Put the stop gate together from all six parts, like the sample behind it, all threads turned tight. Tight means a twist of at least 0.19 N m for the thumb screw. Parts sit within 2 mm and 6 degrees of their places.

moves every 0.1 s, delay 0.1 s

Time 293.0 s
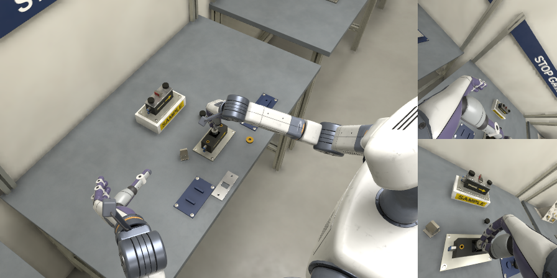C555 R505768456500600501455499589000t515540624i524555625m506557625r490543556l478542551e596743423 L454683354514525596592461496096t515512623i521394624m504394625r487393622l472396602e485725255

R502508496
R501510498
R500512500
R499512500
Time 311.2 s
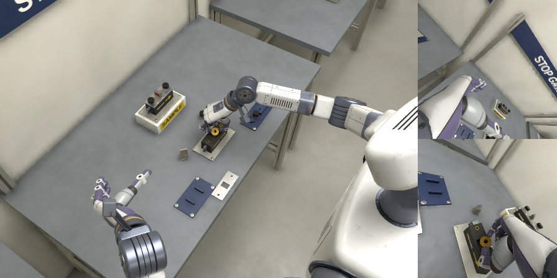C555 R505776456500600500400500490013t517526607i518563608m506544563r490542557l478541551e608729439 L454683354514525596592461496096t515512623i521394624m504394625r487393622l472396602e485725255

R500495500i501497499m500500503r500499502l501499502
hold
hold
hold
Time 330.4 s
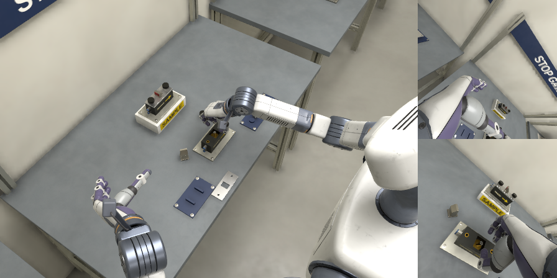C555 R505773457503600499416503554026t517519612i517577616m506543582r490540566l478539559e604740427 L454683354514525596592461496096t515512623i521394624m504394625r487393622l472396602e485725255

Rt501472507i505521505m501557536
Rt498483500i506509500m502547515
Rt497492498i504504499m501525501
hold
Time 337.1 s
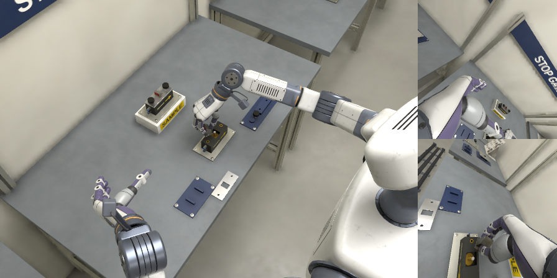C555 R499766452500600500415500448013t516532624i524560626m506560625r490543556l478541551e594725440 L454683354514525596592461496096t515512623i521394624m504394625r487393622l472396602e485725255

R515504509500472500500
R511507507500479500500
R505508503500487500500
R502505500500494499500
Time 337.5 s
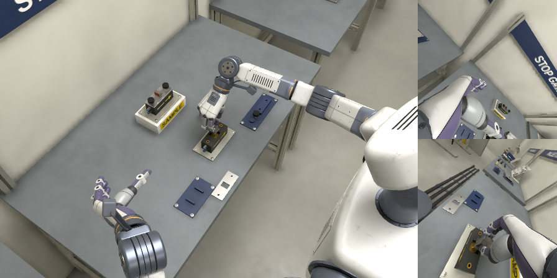C555 R505767456499600500441500419013t516532624i524560626m506560625r490543556l478541551e589721442 L454683354514525596592461496096t515512623i521394624m504394625r487393622l472396602e485725255

R500501500500498499500
hold
hold
R501500500
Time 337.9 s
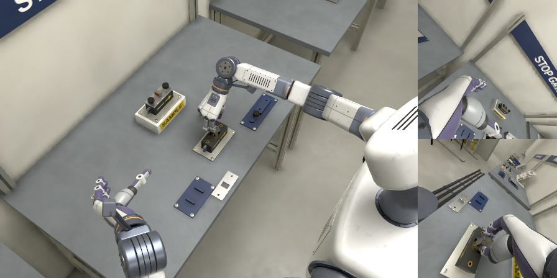C555 R505769456500600500445500416013t516532624i524560626m506560625r490543556l478541551e587720441 L454683354514525596592461496096t515512623i521394624m504394625r487393622l472396602e485725255

hold
L500500500
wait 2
R499502501496501499500
R499504502492502499500
R499506502492502499500
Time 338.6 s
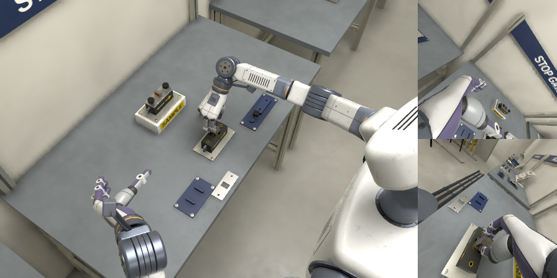C555 R505769456501600496445497417013t516532624i524560626m506560625r490543556l478541551e586720441 L454683354514525596592461496096t515512623i521394624m504394625r487393622l472396602e485725255

R499506502494501499500
R500505501
R500504500
hold
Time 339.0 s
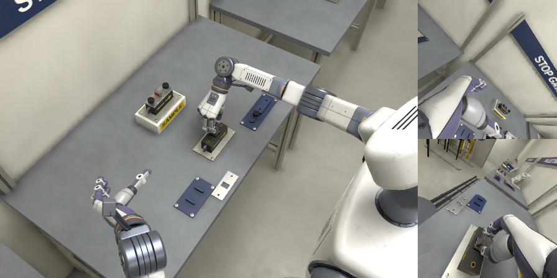C555 R505772457502599489443492418013t516532624i524560626m506560625r490543556l478541551e582719440 L454683354514525596592461496096t515512623i521394624m504394625r487393622l472396602e485725255

R500502500
R500501501
R500501501
R500500500502500500500
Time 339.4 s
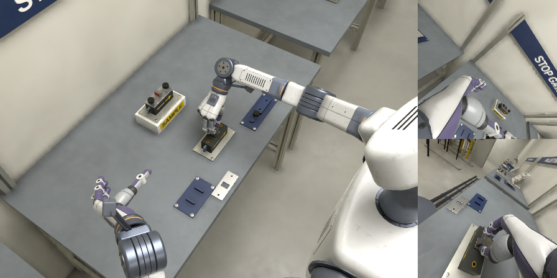C555 R505773457502599489443492418013t516532624i524560626m506560625r490543556l478541551e581719440 L454683354514525596592461496096t515512623i521394624m504394625r487393622l472396602e485725255

R500501499504500501500
R501501498504500501500
R501502498504500501500
R500503499504500501500
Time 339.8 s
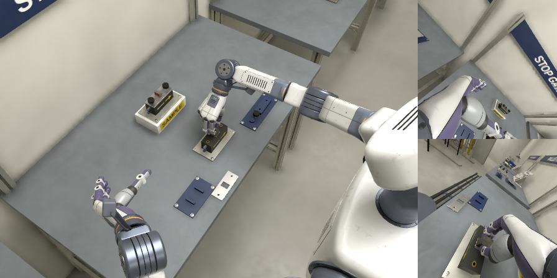C555 R505773456501600494443495418013t516532624i524560626m506560625r490543556l478541551e583720440 L454683354514525596592461496096t515512623i521394624m504394625r487393622l472396602e485725255

R500504499503500501500
R500505499
R500506499
R500505500
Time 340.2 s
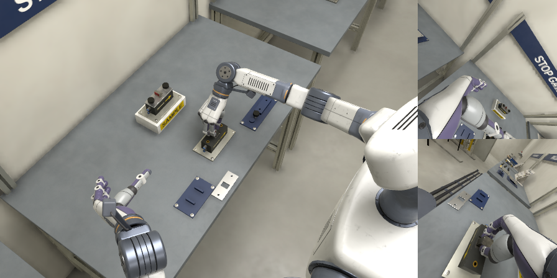C555 R505775456500600497443498418013t516532624i524560626m506560625r490543556l478541551e585722440 L454683354514525596592461496096t515512623i521394624m504394625r487393622l472396602e485725255

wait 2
Rt502514496i499492498m500494498
Rt501505499i500497499m500498499
Rt500499500i500501500m500501500
Rt500497500i500503500m500503500
Rt500495500i500505500m500505500
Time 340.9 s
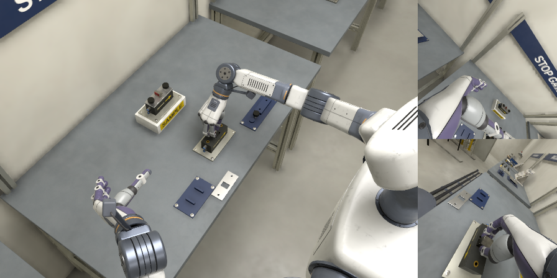C555 R505776456500600497443498418016t516531625i524561626m506562625r490543556l478541551e585722440 L454683354514525596592461496096t515512623i521394624m504394625r487393622l472396602e485725255

Rt500493500i499509500m500507500r500498504l500499504
Rt500495500i500506500r500499504l500499503
Rt500498500r500498507l501498506
Rr500499504l500499503
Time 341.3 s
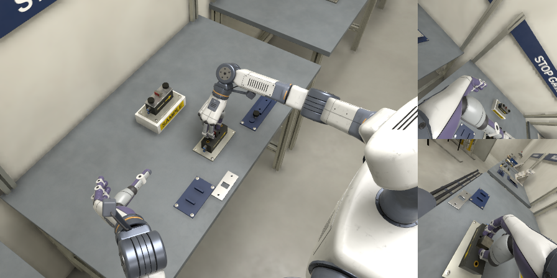C555 R505776456500600497443498418029t515524624i524569626m507569625r490542559l478540554e585722440 L454683354514525596592461496096t515512623i521394624m504394625r487393622l472396602e485725255

Rr500500503l500500503
Rr500500502l500500502
R500496500r500500502
R500490500r500500502l501500502
R500483500r500500502
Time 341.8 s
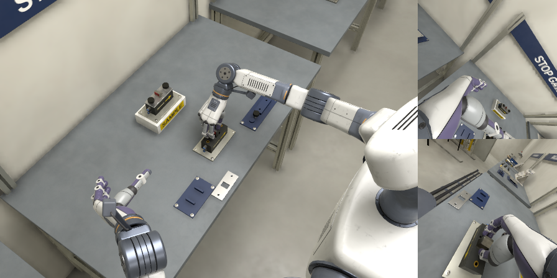C555 R505776456500600497443498418030t516524624i524569626m507569625r490541564l478539558e585722440 L454683354514525596592461496096t515512623i521394624m504394625r487393622l472396602e485725255

R500479500r500499501
R500480500
R500486500
R500493500
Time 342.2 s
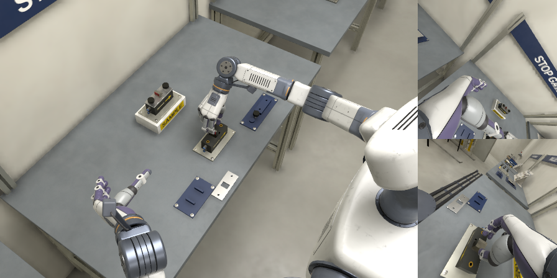C555 R505768456500600497443498418030t516524624i524569626m507569625r490540566l479540559e587720441 L454683354514525596592461496096t515512623i521394624m504394625r487393622l472396602e485725255

hold
hold
hold
Rt499499500i499502500m500499500
Rt499492502i498511502m499491494
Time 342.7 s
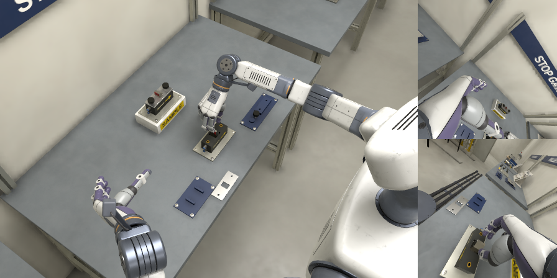C555 R505766456500600497443498418030t515524624i524569626m507569625r490540566l479540559e587720442 L454683354514525596592461496096t515512623i521394624m504394625r487393622l472396602e485725255

Rt499479501i496524501m498478477
Rt500471500i494528499m499478462
Rt501472497i494524496m498487463
Rm500496476
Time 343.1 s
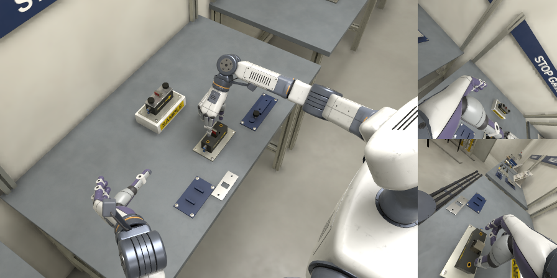C555 R505766456500600497443498418056t515500626i520595627m504546594r490540566l479540559e587720442 L454683354514525596592461496096t515512623i521394624m504394625r487393622l472396602e485725255

Ri498507498m501498490
Ri499502499m501499494
Rm501499496
R501501497500503500500t500511501i499488501
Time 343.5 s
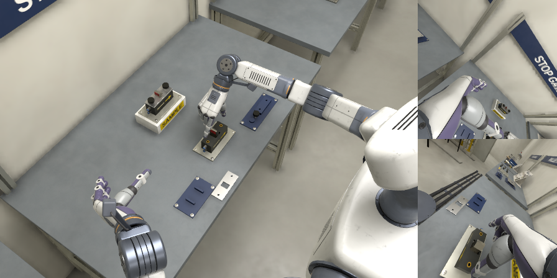C555 R505766456500600497443498418070t515488623i516604624m506543576r490540566l479540559e587720442 L454683354514525596592461496096t515512623i521394624m504394625r487393622l472396602e485725255

R502503491500508500500i499488500m500500499
R504506482501516500500t499513500i499489499
R506509472501525499500t500510495i500489488
R508511466500530500500t500512489i501488482
